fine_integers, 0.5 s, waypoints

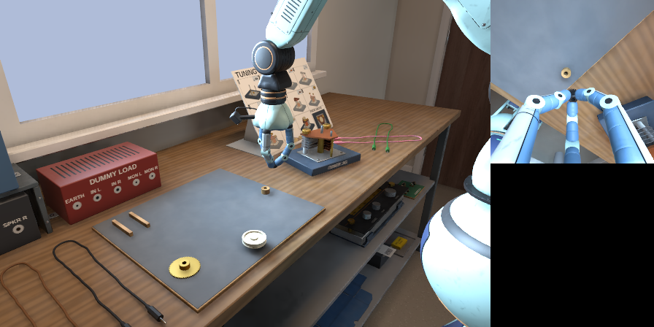R 445 33 893, 0 0 -100, 29 -96 0, 9, tips 0 -11 147, 12 7 147, -10 6 146. Base. Camera -57 641 1234, 64 -65 -40, -72 -69 -3
44465,3292,89299,31081,4572,-26,854,0,-1136,14668,1191,674,14673,-1020,586,14620,0,0,0

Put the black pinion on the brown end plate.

43443,-10030,93611,29461,10969,-79,0,0,164,13968,-509,-426,13573,480,-314,13620,-12,-2,1
